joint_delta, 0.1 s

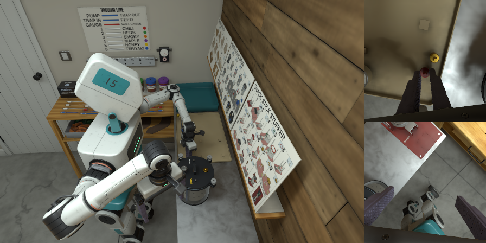R joints 162 50 -126 88 -49 115 -101, 359 -338 1294, 0 0 -100, -72 -70 0, 128. L joints 83 56 -98 121 -100 81 -83, 377 227 882, 0 0 -100, 52 -85 0, 18. Torso joints 394. Base. Camera 481 -702 1997, -11 75 -66, 99 15 -1

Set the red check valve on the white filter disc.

L497499499499496497500500 B500500500
